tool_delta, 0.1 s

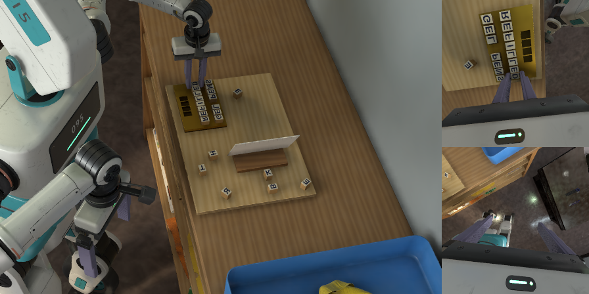R -142 1197 705, 0 100 0, -37 0 -93, 128. L 21 1465 1401, 0 100 0, -97 0 -22, 26. Base. Camera 1507, 5 78 62, 100 -7 0

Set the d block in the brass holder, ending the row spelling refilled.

L500500500500500500510 B500500500
